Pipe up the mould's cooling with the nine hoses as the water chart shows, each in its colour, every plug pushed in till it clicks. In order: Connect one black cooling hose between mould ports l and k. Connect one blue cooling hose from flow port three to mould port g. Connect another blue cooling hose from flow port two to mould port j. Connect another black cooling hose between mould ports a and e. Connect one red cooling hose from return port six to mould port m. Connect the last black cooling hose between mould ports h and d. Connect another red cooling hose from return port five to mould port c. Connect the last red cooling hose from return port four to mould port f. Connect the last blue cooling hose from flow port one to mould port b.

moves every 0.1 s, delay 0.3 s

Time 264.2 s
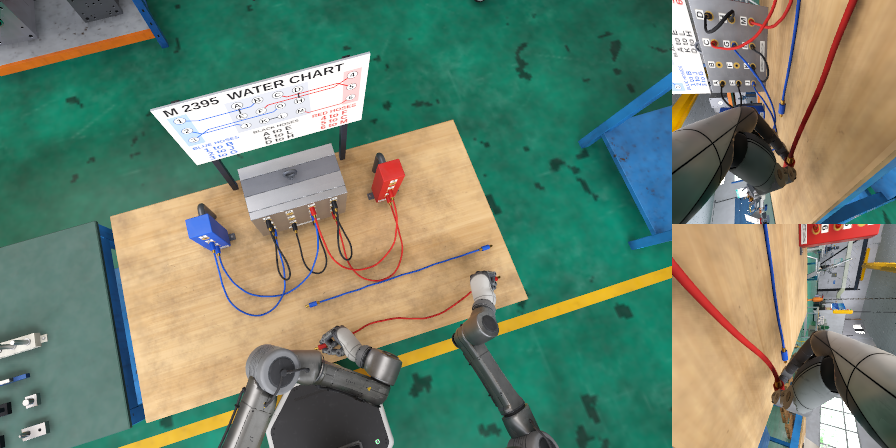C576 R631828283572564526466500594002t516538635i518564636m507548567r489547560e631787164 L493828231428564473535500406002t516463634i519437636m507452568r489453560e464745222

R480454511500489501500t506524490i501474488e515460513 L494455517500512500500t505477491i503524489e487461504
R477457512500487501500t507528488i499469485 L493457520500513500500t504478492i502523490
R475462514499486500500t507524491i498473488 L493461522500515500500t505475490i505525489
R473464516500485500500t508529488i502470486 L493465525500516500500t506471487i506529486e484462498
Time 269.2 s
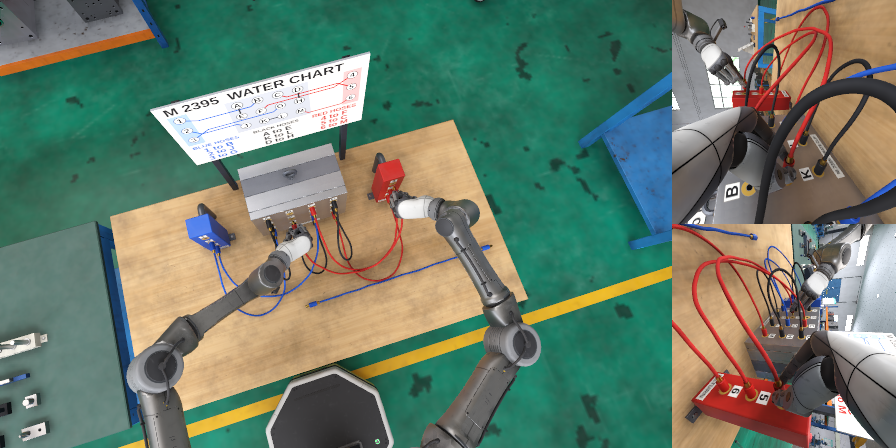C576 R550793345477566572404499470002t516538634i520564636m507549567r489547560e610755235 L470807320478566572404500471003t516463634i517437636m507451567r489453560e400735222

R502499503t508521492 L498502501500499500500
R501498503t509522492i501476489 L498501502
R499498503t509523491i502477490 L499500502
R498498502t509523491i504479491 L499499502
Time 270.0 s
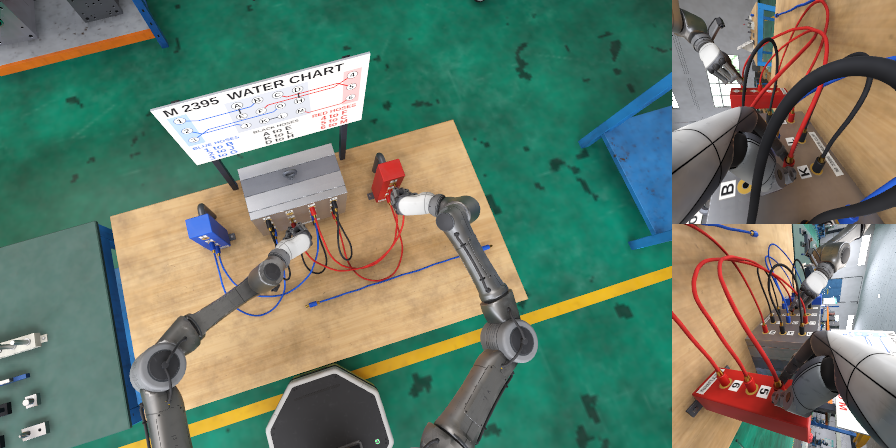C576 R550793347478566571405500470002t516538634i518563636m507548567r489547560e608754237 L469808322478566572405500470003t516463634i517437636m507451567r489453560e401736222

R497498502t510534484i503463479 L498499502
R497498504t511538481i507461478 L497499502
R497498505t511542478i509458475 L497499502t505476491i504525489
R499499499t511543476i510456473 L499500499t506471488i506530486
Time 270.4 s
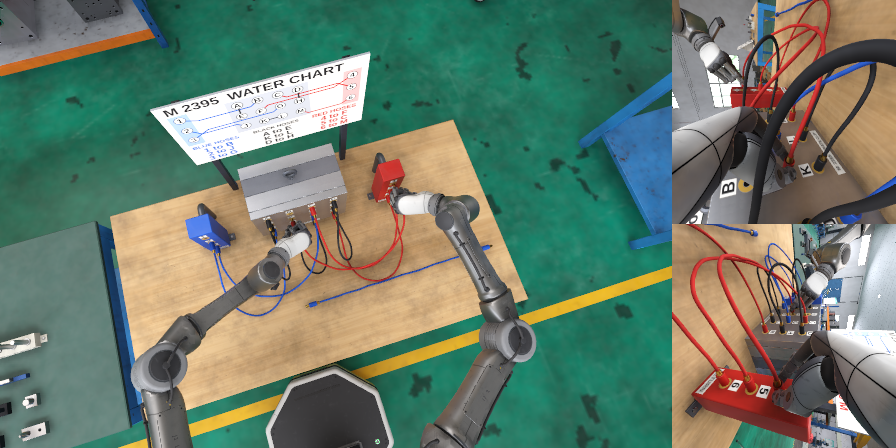C576 R550793348478567571405500470001t517538634i519563636m507548567r489547560e607754238 L469808323478566572404500470003t516463634i517437636m507451567r489453560e402737222

R499499499t511542477 Lt506469487i505532484
Rt511541477
Rt510540478i511454472
Rt510538479 Lt506470486
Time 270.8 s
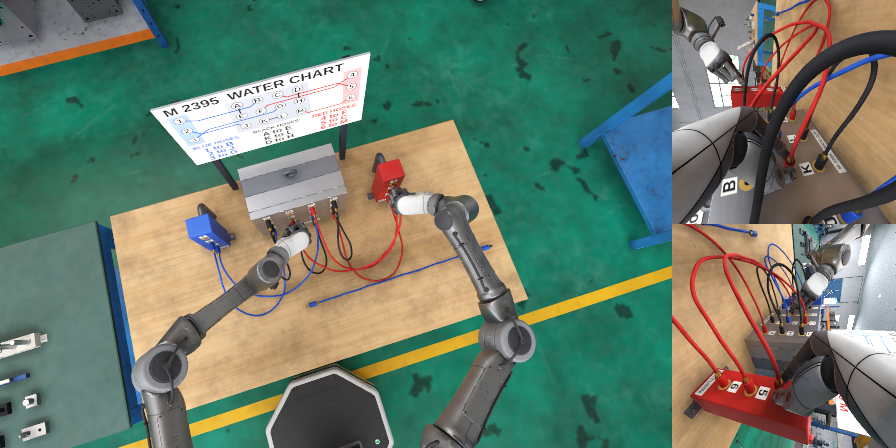C576 R549793347478567571405500470001t517540634i517564636m507548567r489547560e607754237 L469808324478566572405500470003t516462634i519437636m507451567r489453560e402737222

Rt510538479i512452471
Rt510538479 Lt506467484i507535481
Rt510538479 L498499499t507462481i509539477
R498497499t510538479 L497499500t508459477i510543473
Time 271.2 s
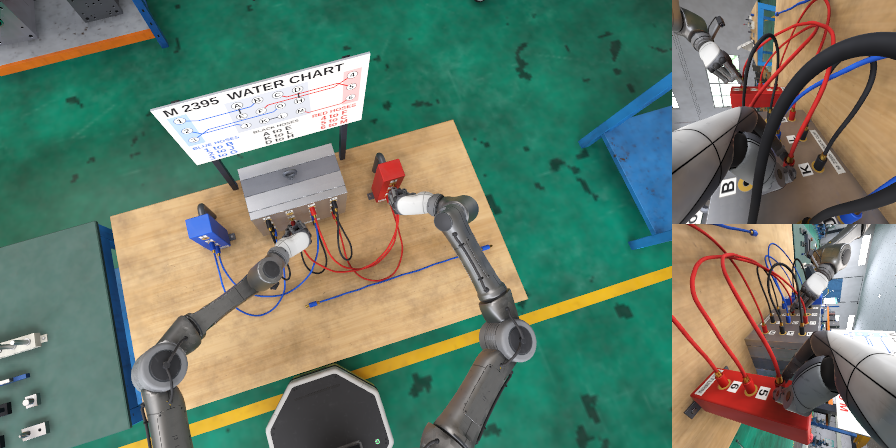C576 R549793348478566571405500470000t517542633i516566636m507548567r489547560e607754237 L469808323478566572404500470002t516462634i517437636m507451567r489453560e402737222

Rt510538479 L497498502t507463481i508539477
R499498500t510538479 L496498503t508460478i510543474
Rt509531485i509458477 Lt507461478i510544473
Rt509530486i509458478 L497499502t508461478
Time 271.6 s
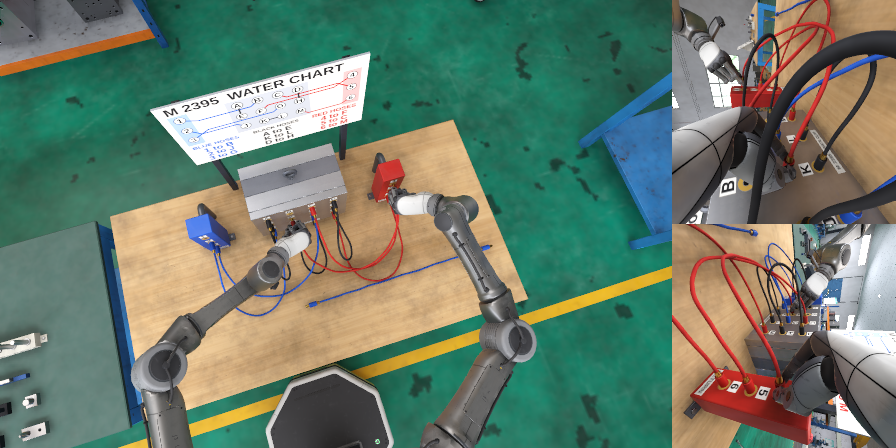C576 R549793348478566571404500470000t517542633i516566636m507548567r489547560e607754237 L469808324478566572404500471002t517462633i517437636m507451567r489453560e401737222

Rt509534483i510455475 L496498503t507462479
Rt510538479i512452471 L496498503
Rt510538479 L496499504
Rt510538479
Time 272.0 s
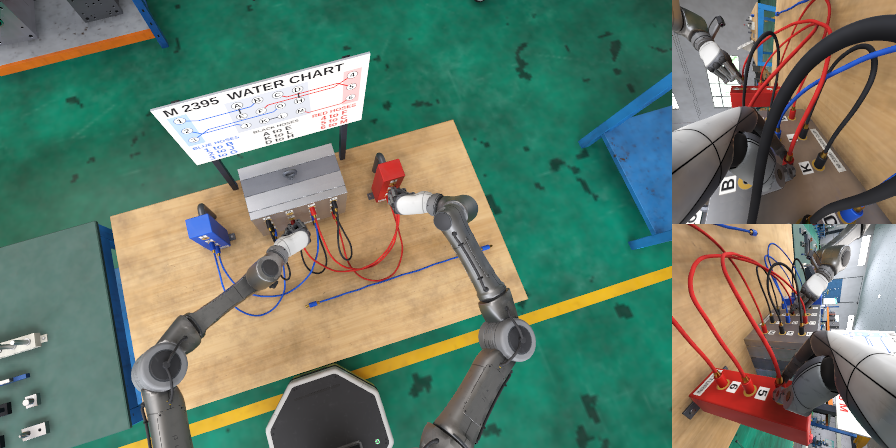C576 R549793348478566571405500470000t517541633i517566636m507548567r489547560e607754238 L468808324478566572404500471001t517460633i517435636m507451567r489453560e402737222

Rt510538479 Lt507463480
Rt510537479
Rt509537479i512452470
Rt509537480
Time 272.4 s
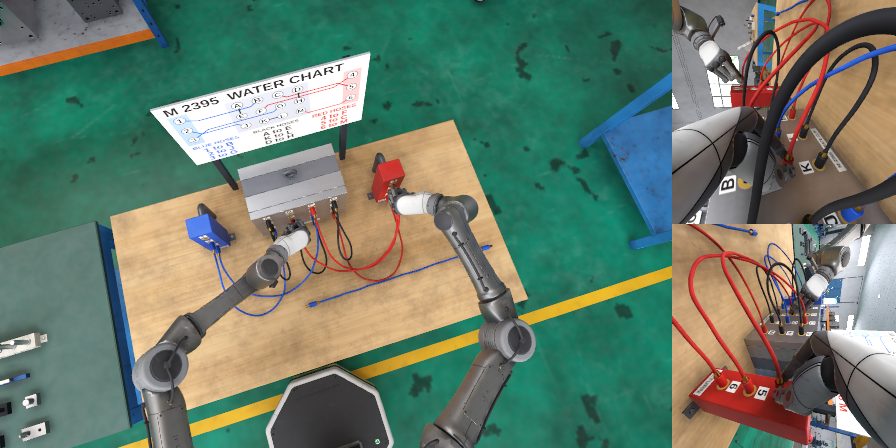C576 R549793348478566571405500470000t517542633i516566636m507548567r489547560e607754238 L468808325478566572404500471001t517460633i517435636m507451567r489453560e402737222

R500499500
R500500500
R501499501 Lt506463480i510546472
R502499501 Lt506463480
R501497501 Lt506463480
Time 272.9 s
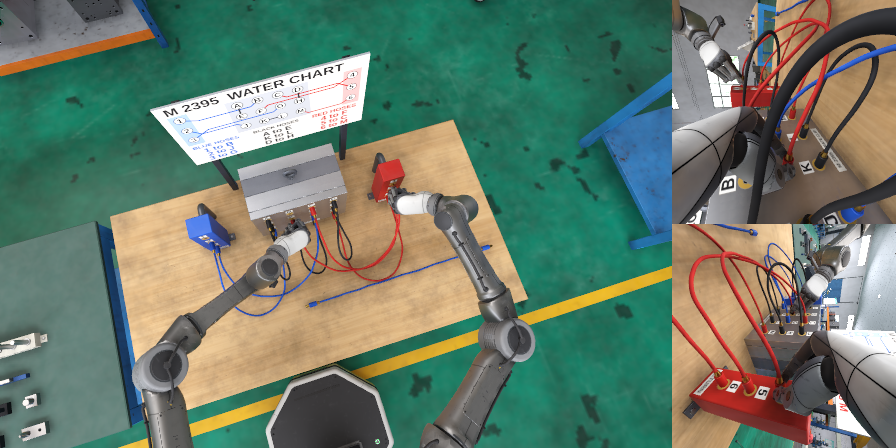C576 R549793348478566571405500470000t517542633i516566636m507548567r489547560e607754238 L468808325478566572404500471001t517460633i517435636m507451567r489453560e402737223

R500496500 Lt506463480
R499496500 Lt506463480
R498497500 Lt506463480
R497498499 Lt506463480
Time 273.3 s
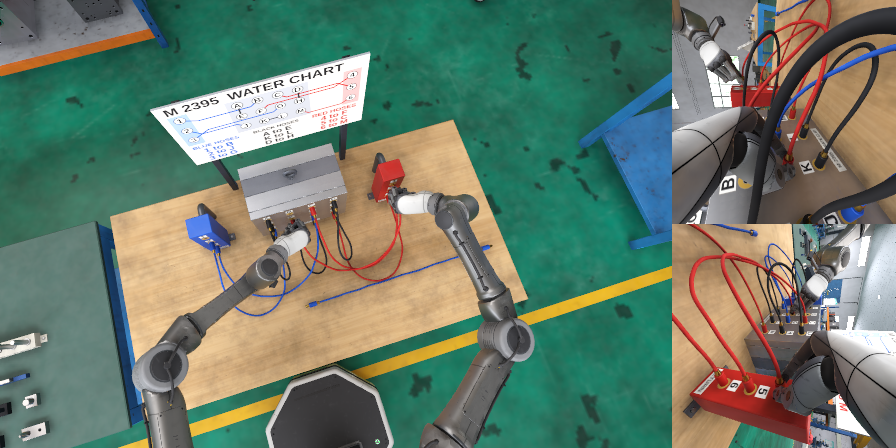C576 R549793348478567571405500470000t517542633i516567636m507548567r489547560e606755238 L468808325478566572404500471001t517460633i517435636m507451567r489453560e402737223

R497499499 Lt506463481
R497500499 Lt506463480
R497501499 Lt506463480
R497502499 Lt506463480
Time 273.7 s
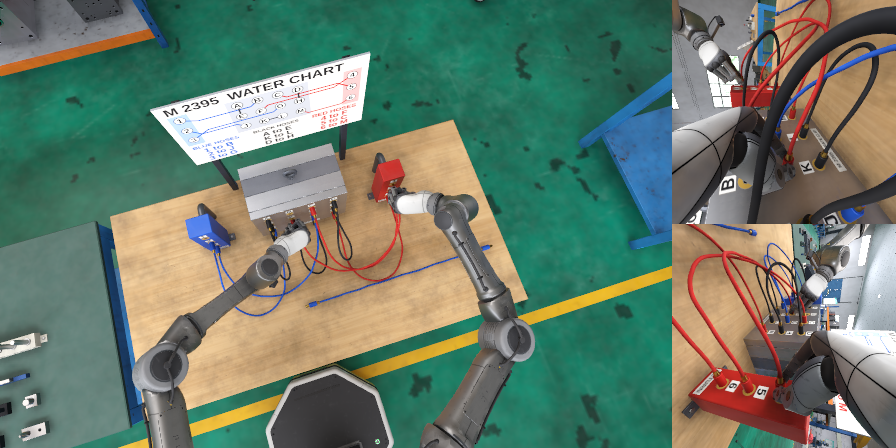C576 R549792348478567571405500470000t517542633i517566636m507548567r489547560e606754238 L468808325478566572404500471001t517460633i517435636m507451567r489453560e402737223

R498502499 Lt506463480
R500502500 Lt506463481
R501502500 Lt506463481
R501501500 Lt506463481
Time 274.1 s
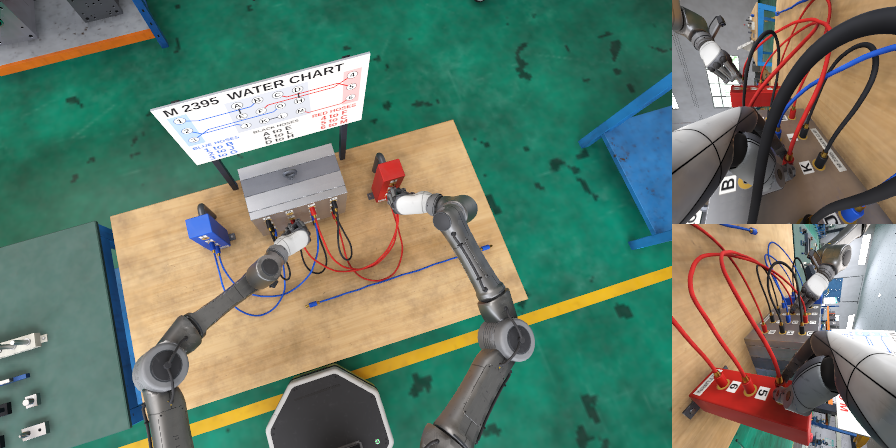C576 R549793348478566572404500471000t517542633i517566636m507548567r489547560e606755238 L468808325478566572404500471001t517460633i517435636m507451567r489453560e402737223

R502500501 Lt506463480
R502499501 Lt506463480
R502497501t508536481i512451470 Lt506463480
R501496501 Lt506463480
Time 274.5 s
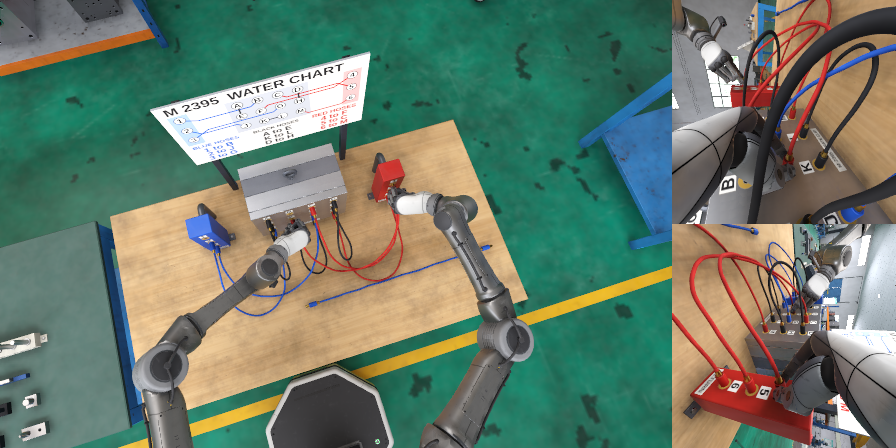C576 R549794348478566572405500470000t517542633i516567636m507548567r489547560e606755238 L468808325478566572404500471001t517460633i517435636m507451567r489453560e402737223

R501496500 Lt506463480
R500497500 Lt506463480
R498497500 Lt506463480
R497498502 Lt506463480i510546471
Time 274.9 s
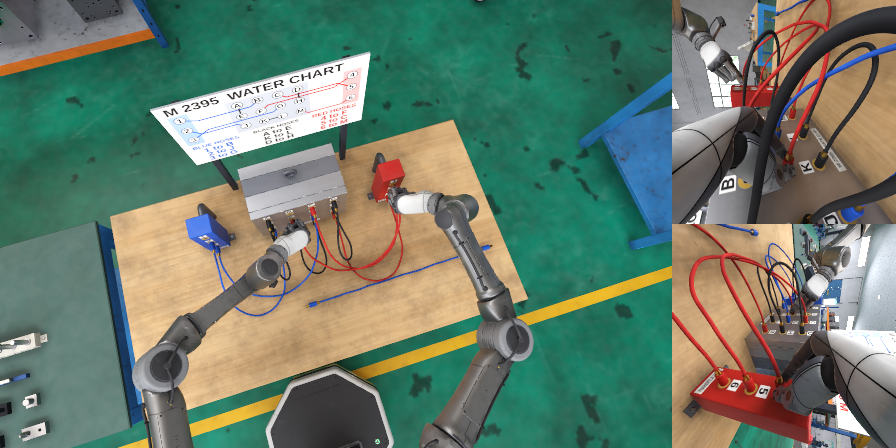C576 R549793348477566571405500470000t517542633i516567636m507548567r489547560e606755238 L468808325478566572404500471001t517460633i517435636m507451567r489453560e402737223

R496499504 Lt506463480
Lt506463481
Lt506463481i510546472
Lt506463481
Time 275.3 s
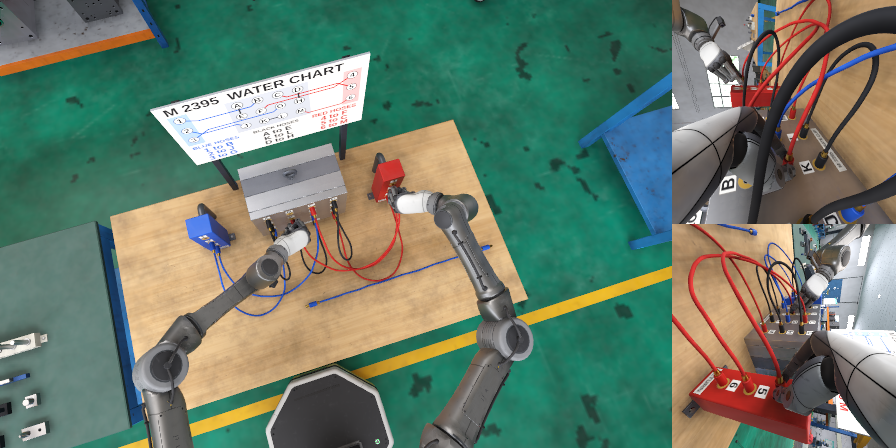C576 R549793349478567571405500470000t517542633i516567636m507548567r489547560e606755238 L468808325478566572404500471001t517460633i517435636m507451567r489453560e402737223

Lt506463481
Lt506463481
R498498503t507536481i512450469 L496499503t506463481
R498499504 L495498504t506463481
R498499506 L494498506t506463481
R497499508t507535481 L494499508t506463481
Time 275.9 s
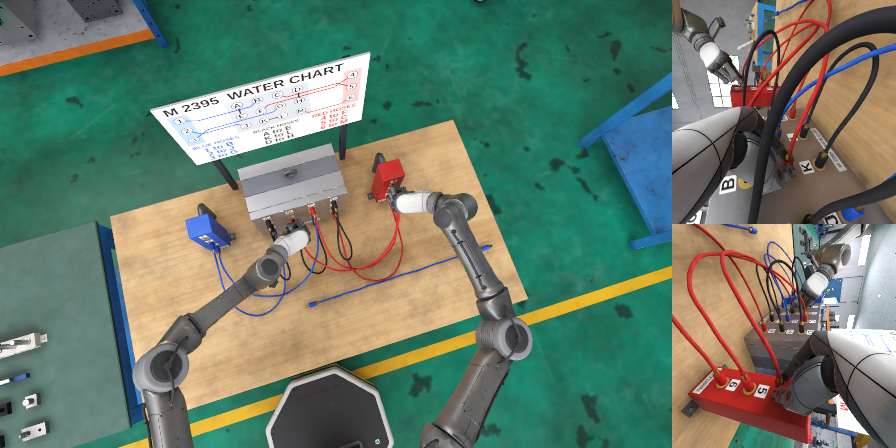C576 R549793349478567571405500470000t517542633i517567636m507548567r489547560e605755239 L468808325478566572404500471001t517460633i517435636m507451567r489453560e402737223

R497499509t506535481 L493499510t506463481
R496499511t506535481 L492499511t506463481
R496499512t505540477i510453473 L492499513t505461478i509545473
R496499511t505540477 L493499512t505462479
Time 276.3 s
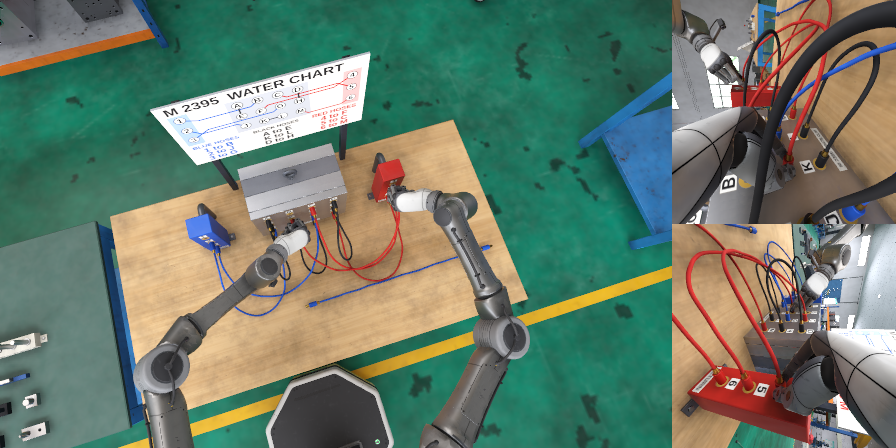C576 R549793350478567571405500470000t517542633i517567636m507548567r489547560e604755240 L468808325479567572404500471001t517460633i517435636m507451567r489453560e402738223

R498500500t506539477 L499501500500500500500t505462479
R498500500t505539477 L499501500t505462479
Rt505539477 Lt505462479
Rt505539477 Lt505461479
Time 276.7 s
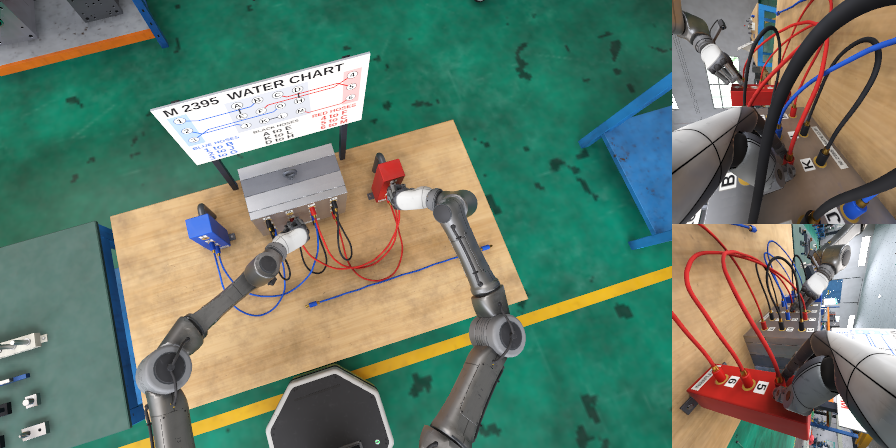C576 R549793351478567571405500470000t517542633i517567636m507548567r489547560e601756242 L467808326479567571404500471001t517460633i518435636m507451567r489453560e403738223

R497499502500500500500t505539477 Lt505462479
Rt505539477 Lt505462479
R497498502501501500500t503525488i505469487 Lt503475489i505530487
Rt501504499i501494499 L498500502500500500500t500496499i500505499
R497498502500500500500t500500499i500501500 L498499503499501499500t500501500i500499500
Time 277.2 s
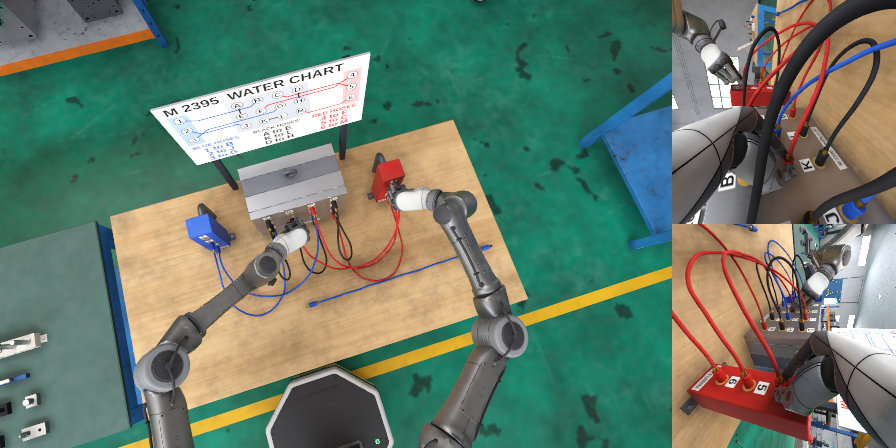C576 R549793351478567571405500470000t517542633i517567636m507548567r489547560e603756241 L468808326479567571404500472001t517460633i518435636m507451567r489453560e402738223

R497498502t500500499i499501500
Ri499501500 Li500499500
Rt500501500 Lt500500499
R499493495t500498500i500505500 L500495496t500503500i500497500
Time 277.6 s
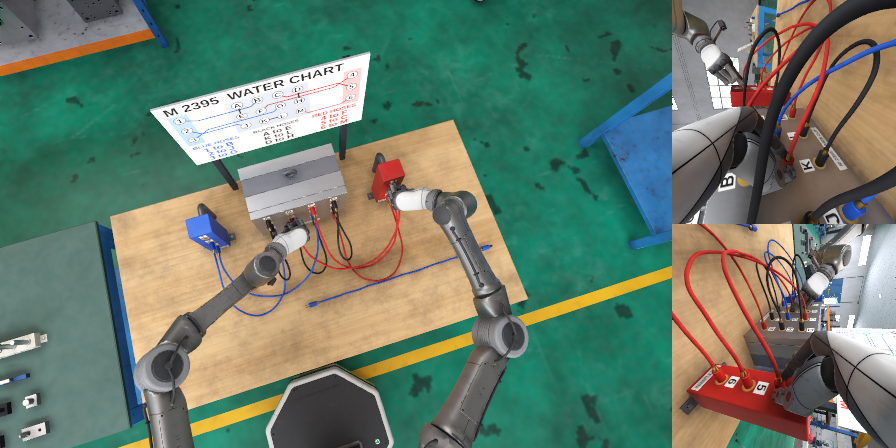C576 R549793351478567571405500470002t517540633i518568636m507548567r489547560e603755241 L468808326480568571404501472004t517462633i517434636m507451567r489453560e403738223

R501484489t498491500i499508499m500500502r500498504 L502485490t499508500i500493499m500500502r500502504
R504475480t498490500i499505499m500499507r500499505 L505475480t498508501i499494499m500503505r500501505
R509470469t499493501i499500500r500499506 L508470468500499500500t499505501i499498499m499502509r500501506
R515473463500503500500t500498501i500497500m500500507r500499506 L511470462500497500500i499501500m499500506r500501506
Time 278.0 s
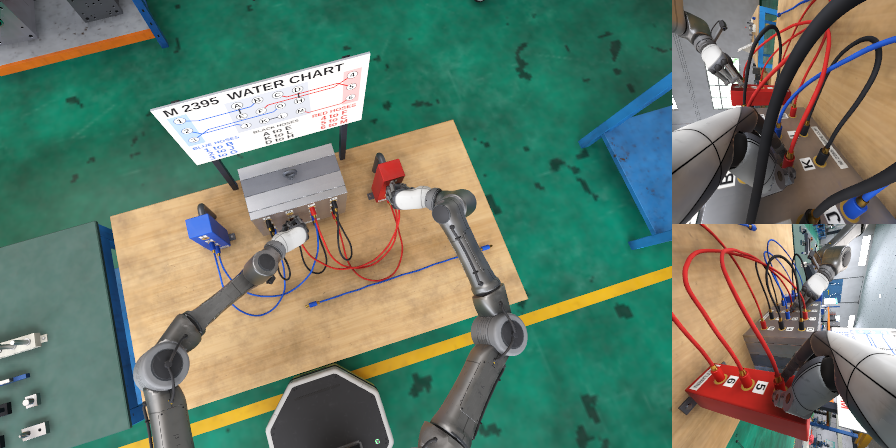C576 R548792351478567571405500470005t517538633i517570636m507548567r489547560e603755240 L467808327480568571404501472006t516463633i517432636m507451567r489453560e402737223

R523484466500509500500m500500502e533479468 L512473463500491501500m500500506r500501505
R528495473500513500500m500500502r500498504e530475467 L511479468500486501500m500501504r500502504
R528504481500515500500m500500502 L509485475500484500500m500501503r500501502e523467501
R526509487500516500500 L506490480499482500500m500499502e528473503
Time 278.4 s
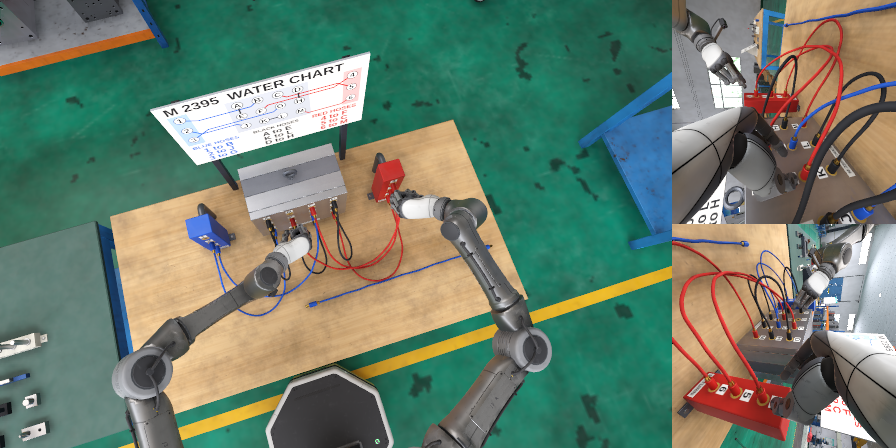C576 R552781340480567572404501472015t515529634i516574636m507547574r489545567e616748231 L471796315479567571404501471015t515471634i516427635m507453575r489455567e398722220

R525511490501517500500m500500502 L505492482499482501500e530480504
R526510490501517500500m500500502 L505493482500482501500e531484504
R526510489501517500500m500500502 L506494482500482501500
R525511489501517500500m500500502 L507494483500482501500
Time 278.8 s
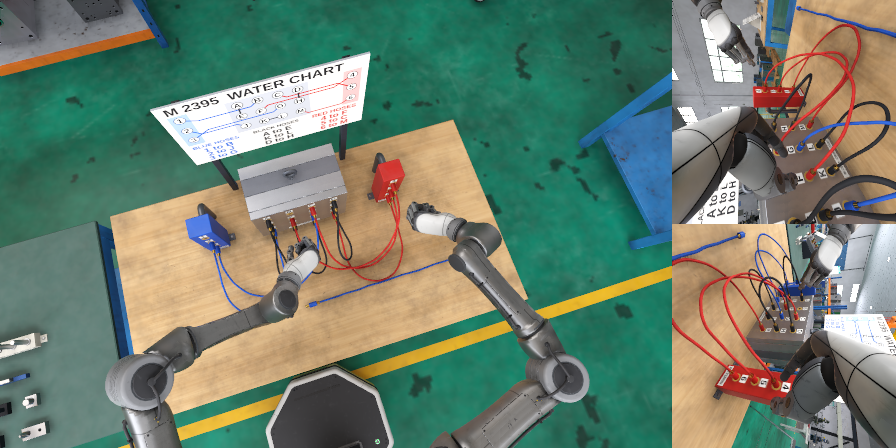C576 R565782331497567574400501495014t515529634i516573635m507547577r489543571e627737217 L474789303464567564414501450014t515471634i516428636m507454579r489457571e405708220

R523512489501516500500 L507496483500482502500
R524512490501517500500 L506499484500482502500
R526512491501518500500e507538485 L506500484500482501500e533498503
R527512492501518500500 L506500483500482501500
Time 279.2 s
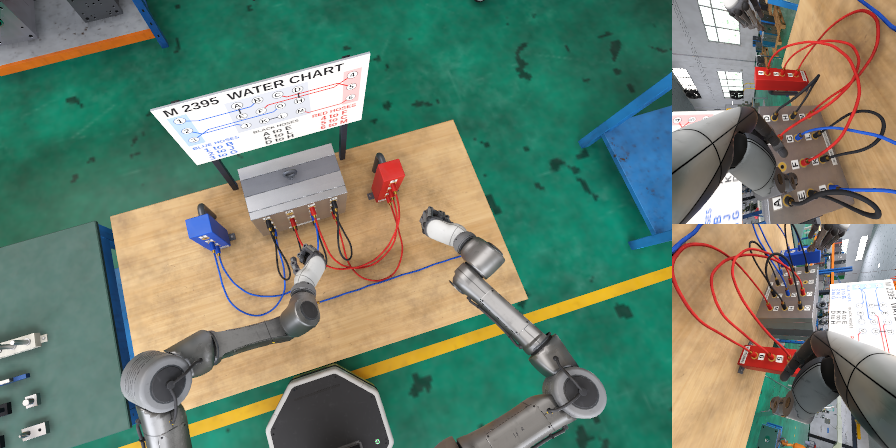C576 R578787327516566573402501521014t515529634i516572635m507547579r489543571e631733209 L476786296448567552430501429014t515471634i516428635m507453580r489456571e417701221

R528511491501518499500 L506501483500482501500
R529511491501518499500 L506504483500482501500
R530513491501518499500 L506508482500482501500
R531514490501518499500 L506512482500482501500
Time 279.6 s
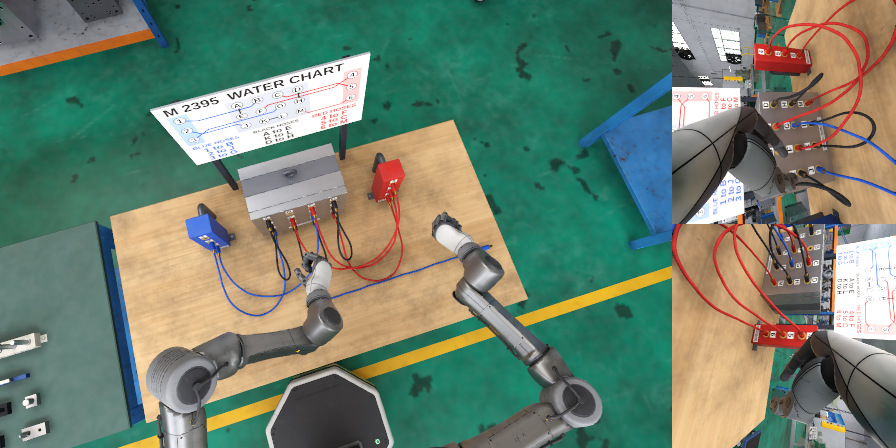C576 R590793324534566567411500545014t515529634i516572635m507547580r489543571e635745202 L478786289435567536451500413014t515471634i516428635m507453580r489456571e429700222

R532514490501518499500 L506516481500483501500e531518503
R535515490501518499500 L507522480500483501500e531521502
R537516489500519499500 L507530478500482501500e530531503
R537518488500518499500 L507536478500482501500e520548506
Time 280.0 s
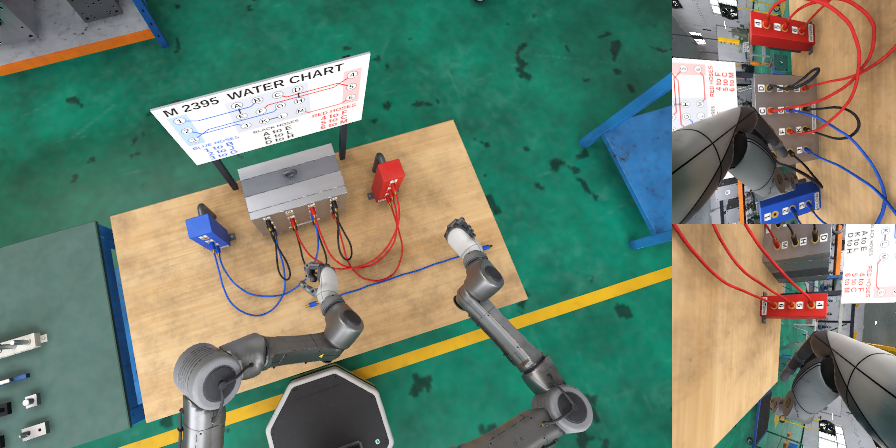C576 R603799319550565557425500566014t515529634i516572635m507547580r489543571e635757196 L480790281427566518476500403014t515471634i516428635m507453580r489456571e440704224

R535522489500518499500 L506539480500483501500e511565507
R528526492500518499500e494517500 L504541483500484501500e506571503
R517532495500517499500e482537506 L502541489500485501500e507568498
R508531498500513499500 L500535495500487500500e510556495
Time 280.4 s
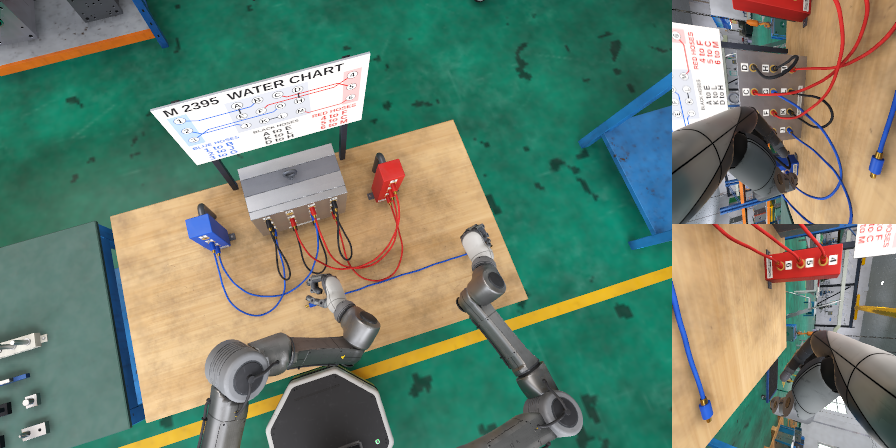C576 R620806315563565542445500583014t515529634i516572635m507547580r489543571e634766192 L483802271424565498503500400014t515471634i516428635m507453580r489456571e450717225

R502525498500509499500 L500526497500491500500e511537494
R499514498500506499500 L500515498500495500500
R499506498 L499505498
hold
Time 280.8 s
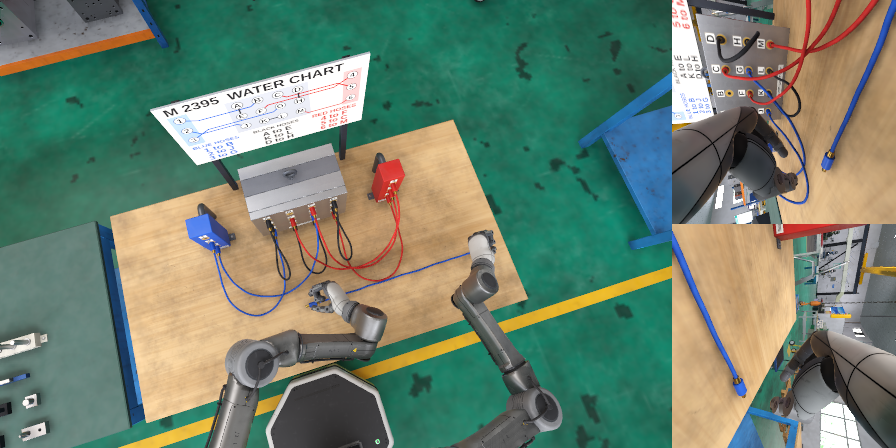C576 R628819312571565527465500594014t515529634i516572635m507547580r489543571e629780193 L485819266427565480526499403014t515471634i516428635m507453580r489456571e452745225

hold
hold
hold
hold
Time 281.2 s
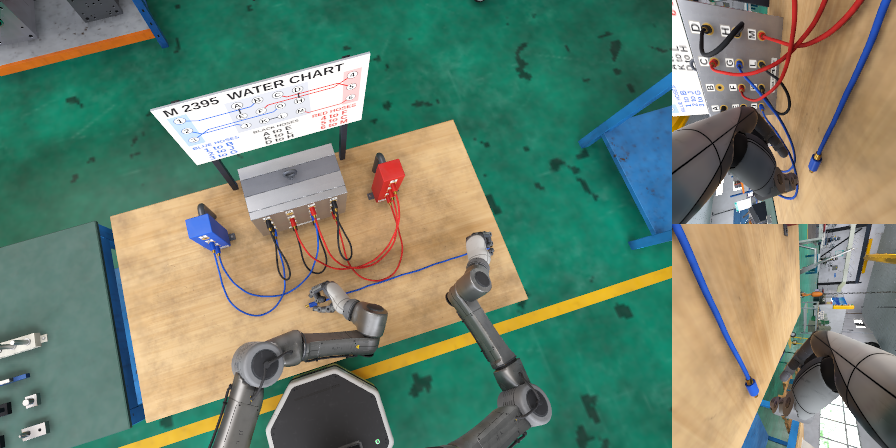C576 R628823312573564523470500596014t515529634i516572635m507547580r489543571e626784194 L485823266428565476530499405014t515471634i516428635m507453580r489456571e454749224

R500498498 L500499498
hold
R500499498
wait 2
R500506498 L499507497501499501500
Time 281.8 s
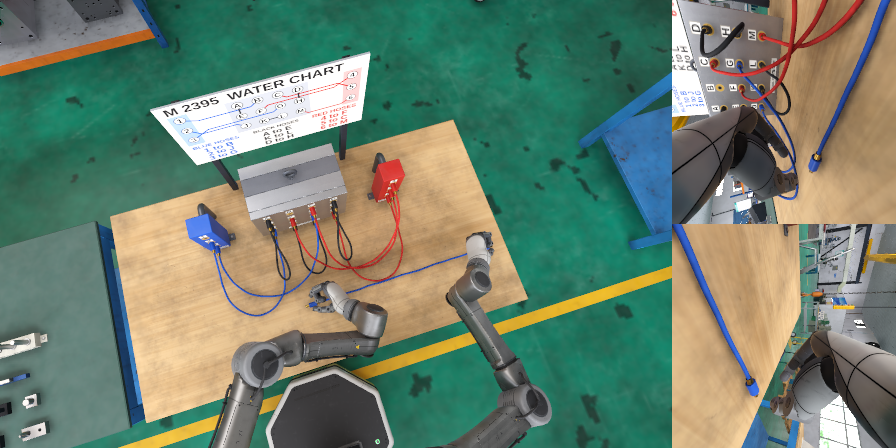C576 R628823312573564523470500596014t515529634i516572635m507547580r489543571e626784194 L485823266428565476530499405014t515471634i516428635m507453580r489456571e454749224

R501515496 L499516496e506520495
R502521496 L499521497e505527494
R501521498t500501500i500498500 L499522497t500499500i500502500e505525493
R499517498t501505500i500495500 L499517497t500496500i500505500e505520494
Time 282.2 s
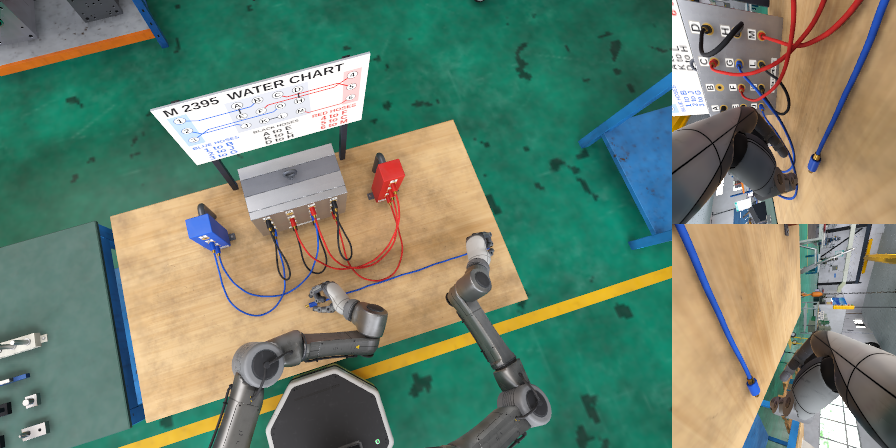C576 R629825312573564523470500596014t515529634i516572635m507547580r489543571e626785193 L485825265427565476531500405014t515471634i516428635m507453580r489456571e455750224

R499510498i500495500 L499510498e503515495
Rt501504500i501495500 L499504499t501497500i501506500e502510497
R500500499500501500500t501504500i501495500 Lt501497500i501506500e501507498
Rt501504500i501494500 L499500498500500500500i501506500
